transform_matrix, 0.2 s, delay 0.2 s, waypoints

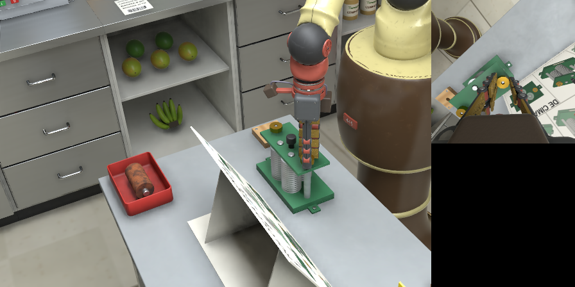R 530 261 143, 1 1 -100, 64 77 1, 30. Base. Camera 1118 1111 968, -32 -73 -60, -89 45 -9
matrix: -0.768 0.641 0.007 0.530 0.641 0.768 0.008 0.261 0.000 0.011 -1.000 0.143; gripper: 0.030
base: 0.000 0.000 0.000

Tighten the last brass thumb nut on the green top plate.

matrix: -0.043 0.999 0.008 0.529 0.999 0.043 0.007 0.260 0.006 0.008 -1.000 0.143; gripper: 0.020
base: 0.000 -0.001 0.000
